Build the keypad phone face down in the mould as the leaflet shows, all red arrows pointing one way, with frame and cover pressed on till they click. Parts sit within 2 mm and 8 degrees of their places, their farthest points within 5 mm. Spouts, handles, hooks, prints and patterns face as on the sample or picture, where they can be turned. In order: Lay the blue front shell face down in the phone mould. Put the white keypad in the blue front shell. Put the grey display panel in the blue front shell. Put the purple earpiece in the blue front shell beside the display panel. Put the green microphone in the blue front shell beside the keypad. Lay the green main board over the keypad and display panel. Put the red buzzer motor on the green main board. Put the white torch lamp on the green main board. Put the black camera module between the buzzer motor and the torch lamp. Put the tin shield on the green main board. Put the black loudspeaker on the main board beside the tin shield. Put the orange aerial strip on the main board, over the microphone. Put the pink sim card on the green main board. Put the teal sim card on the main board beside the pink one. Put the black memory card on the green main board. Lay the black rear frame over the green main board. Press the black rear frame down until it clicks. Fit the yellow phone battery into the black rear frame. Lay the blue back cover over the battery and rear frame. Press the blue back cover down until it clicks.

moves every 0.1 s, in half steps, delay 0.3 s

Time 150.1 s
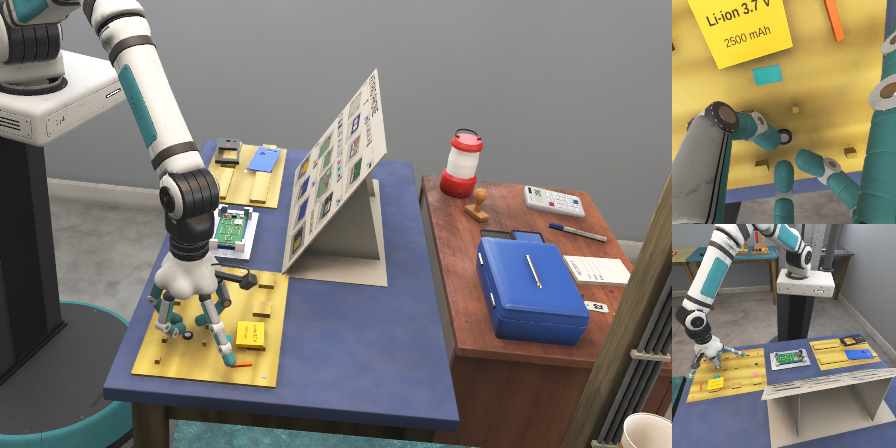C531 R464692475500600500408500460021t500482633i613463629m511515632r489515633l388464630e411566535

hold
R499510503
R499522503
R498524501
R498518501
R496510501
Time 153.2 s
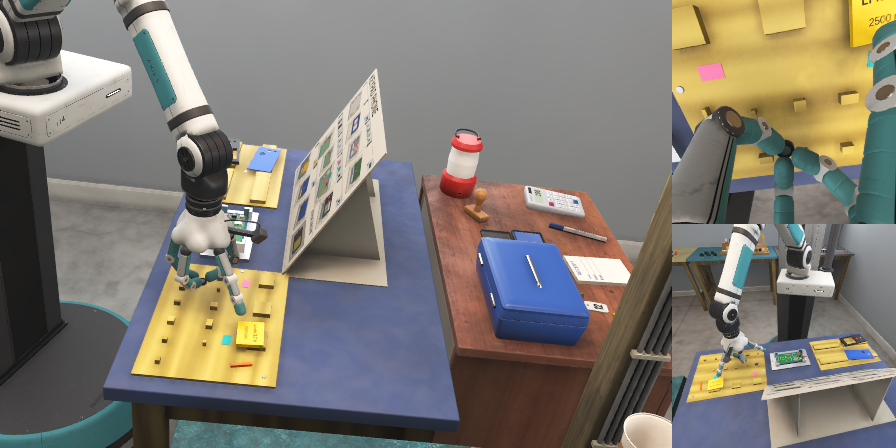C531 R465688504500600500411500455012t500487632i605466636m509512633r492511633l392465634e411553549

R504498609502494499500i501500499m498499499
R503498607502494499500
R503498607502492499500
R502500605i499500500
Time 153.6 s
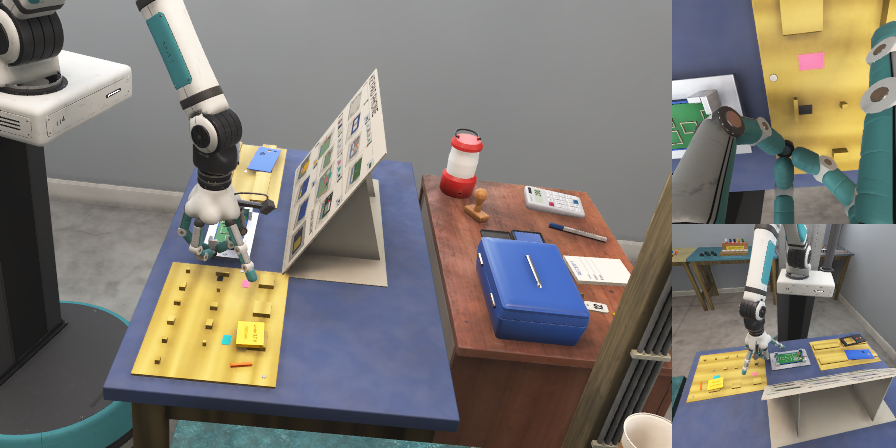C531 R467688527501600500413501450012t500487632i604466637m509512633r492511633l393465634e411547560

R504500602502494499500
R502506592
R502512573
R502518548502498499500
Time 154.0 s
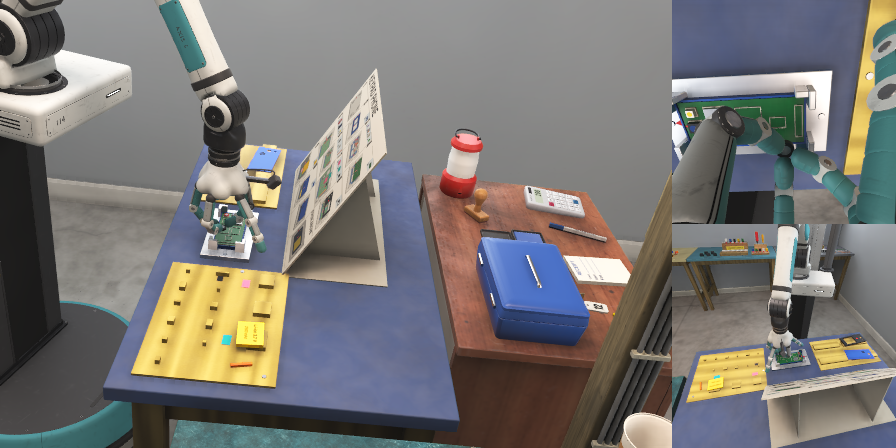C531 R468688553501600501416501445012t500487632i604466636m509512633r492511633l393465634e412543573

R498522526
R499514509
hold
R497498499500500500500
